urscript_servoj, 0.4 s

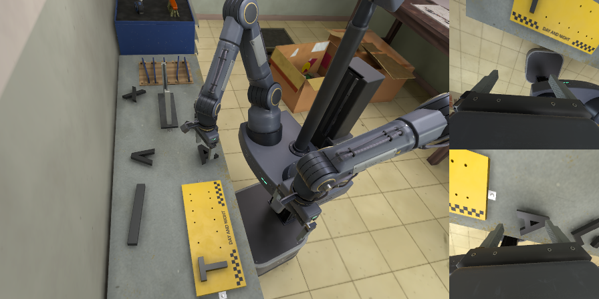R joints -17 23 -5 127 -29 38 32, 342 -151 89, 0 1 -100, 10 -99 0, 89. L joints -11 -10 -12 120 -23 72 8, 295 288 240, 0 0 -100, 0 -100 0, 110. Torso joints 502. Base. Camera 680 485 919, -37 -54 -75, -88 46 11
servoj([-0.3019, 0.4082, -0.0799, 2.2175, -0.5130, 0.6579, 0.5547]) # right
rq_move(48) # right
servoj([-0.1979, -0.1793, -0.2025, 2.0884, -0.4063, 1.2559, 0.1316]) # left
rq_move(0) # left
set_torso([0.502])
set_base([0.000, 0.000, 0.0000])

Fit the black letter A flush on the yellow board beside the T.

servoj([-0.1974, 0.4290, -0.1551, 2.3033, -0.6074, 0.5097, 0.4657]) # right
servoj([-0.1980, -0.1797, -0.2020, 2.0889, -0.4073, 1.2556, 0.1326]) # left
set_base([0.000, 0.000, 0.0001])
